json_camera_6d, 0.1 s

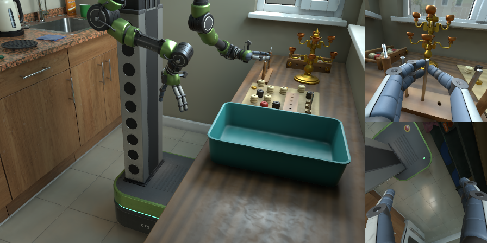R -47 -79 1388, 1 90 44, 69 31 -66, 126, tips 0 -75 146, 12 74 147, -12 74 147. L 479 -363 1823, 98 12 -15, -19 44 -88, 3, tips 0 11 145, 12 -9 146, -12 -9 146. Base. Camera 1376, 3 -89 -46
{"right": {"position": [-0.047, -0.079, 1.388], "rotation": [0.728, -0.311, 0.611, 0.685, 0.314, -0.657], "gripper": 0.126, "thumb": [0.000, -0.075, 0.146], "index": [0.012, 0.074, 0.147], "middle": [-0.012, 0.074, 0.147]}, "left": {"position": [0.479, -0.363, 1.823], "rotation": [0.046, -0.889, -0.455, -0.186, 0.440, -0.879], "gripper": 0.003, "thumb": [0.000, 0.011, 0.145], "index": [0.012, -0.009, 0.146], "middle": [-0.012, -0.009, 0.146]}, "base": [0.000, 0.000, 0.000]}

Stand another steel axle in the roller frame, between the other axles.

{"right": {"position": [-0.047, -0.079, 1.388], "rotation": [0.728, -0.310, 0.611, 0.685, 0.314, -0.657], "gripper": 0.126, "thumb": [0.000, -0.075, 0.146], "index": [0.012, 0.074, 0.147], "middle": [-0.012, 0.074, 0.147]}, "left": {"position": [0.479, -0.365, 1.822], "rotation": [0.046, -0.889, -0.455, -0.186, 0.440, -0.879], "gripper": 0.000, "thumb": [0.000, 0.006, 0.143], "index": [0.012, -0.004, 0.144], "middle": [-0.012, -0.003, 0.144]}, "base": [0.000, 0.000, 0.000]}
